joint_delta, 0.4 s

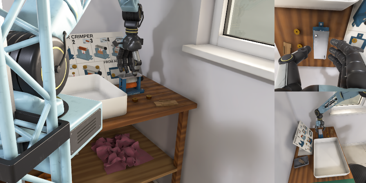R joints -3 49 4 79 -4 52 -44, 850 73 125, 0 0 -100, 62 78 0, 59, tips 0 -43 176, 30 40 179, 0 40 178, -30 40 178. Torso joints 475. Camera -387 -409 522, 88 31 -36, 35 -94 4

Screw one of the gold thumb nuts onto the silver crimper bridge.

R512454450533547515647485t500508500i500492500m500492500r500492500
